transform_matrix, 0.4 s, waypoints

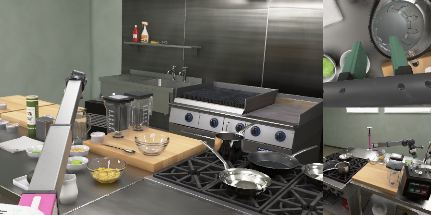R 888 -953 210, 47 -11 -88, -10 -99 7, 38. Camera -754 359 655, 60 -77 -21, -79 -62 3
matrix: 0.879 -0.104 0.466 0.888 -0.060 -0.992 -0.109 -0.953 0.473 0.068 -0.878 0.210; gripper: 0.038

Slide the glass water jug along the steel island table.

matrix: 0.880 -0.134 0.456 0.915 -0.086 -0.988 -0.126 -0.954 0.467 0.072 -0.881 0.176
